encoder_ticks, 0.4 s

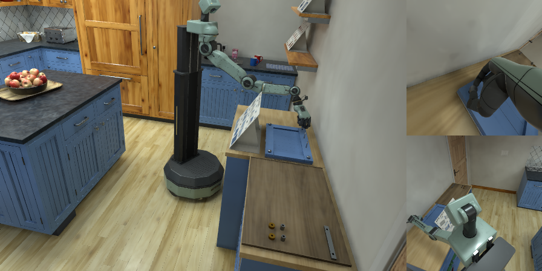R joints -17 55 41 -25 -68 52, 871 176 52, 4 7 -100, 87 -50 0, 6, tips 22 38 129, 24 72 131, 8 54 76, -13 52 67. Torso joints 634. Base. Camera 1509 -1647 912, -57 67 -48, 74 68 6
1853,2670,2512,1760,1278,2642,6,22,38,129,24,72,131,8,54,76,-13,52,67,634,0,0,2048

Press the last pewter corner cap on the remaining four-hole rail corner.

1852,2668,2515,1760,1276,2643,0,24,50,123,26,61,126,8,53,76,-13,52,67,634,0,0,2048
